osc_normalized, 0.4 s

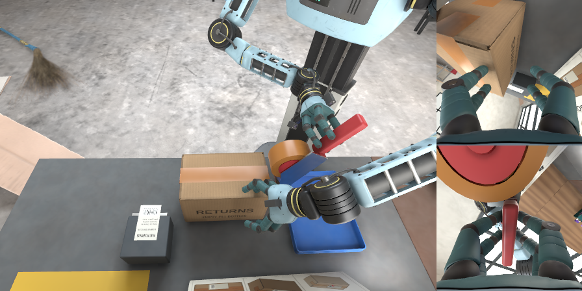R 376 191 293, 70 71 0, -59 58 -57, 15, tips 19 -14 130, 19 17 131, -19 15 131, -19 -17 131. L 574 139 165, 16 -59 -79, 65 66 -36, 67, tips 19 41 131, 19 -41 131, -19 -41 131, -19 41 131. Base. Camera 823 242 739, -45 -41 -79, -68 73 1

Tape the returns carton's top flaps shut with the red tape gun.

[0.054, -0.075, 0.225, 0.067, 0.066, 0.000, 0.99, -0.003, 0.004, -0.007, 0.006, -0.002, -0.009, 0.006, 0.000, 0.003, 0.006, 0.006, -0.006, -0.001, 0.006, 0.147, 0.015, 0.013, -0.007, 0.32, 0.001, -0.108, 0.002, 0.000, 0.021, -0.001, 0.000, 0.105, 0.001, 0.000, -0.106, 0.001, 0.000, 0.000, 0.000]
